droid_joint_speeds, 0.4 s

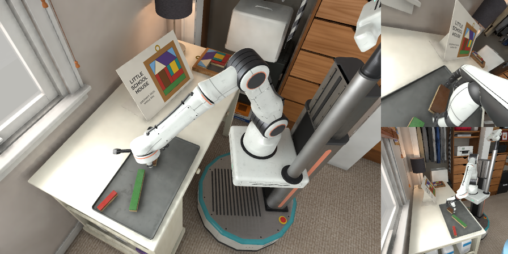R joints -24 24 106 -59 85 109, 551 77 807, 0 0 -100, -3 -100 0, 55, tips 21 14 177, 22 120 178, 9 61 92, -14 58 82, -30 58 74. Torso joints 404. Base. Camera 388 651 1760, 0 -61 -79, -100 -3 3

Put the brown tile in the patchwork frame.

[0.05, -0.25, 0.08, -0.03, 0.09, -0.24, 0.70, 0.000, 0.000, 0.000, 0.000, 0.000, 0.000, 0.000, 0.007, -0.005, 0.000, 0.006, -0.006, -0.002, 0.003, -0.003, 0.000, 0.000, 0.000, 0.000]
